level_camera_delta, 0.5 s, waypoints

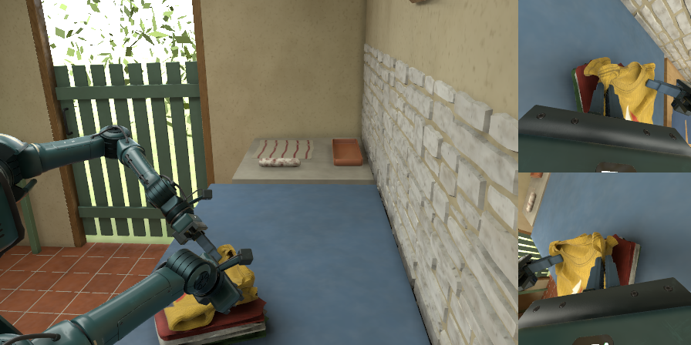R -75 531 797, 31 66 69, 57 45 -69, 5. L -126 532 945, 65 66 -38, -7 -45 -89, 5. Base. Camera 1449, -1 32 95, 100 4 0

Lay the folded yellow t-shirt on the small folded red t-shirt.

R504518501499499508498 L504518502497501507498 B500500500
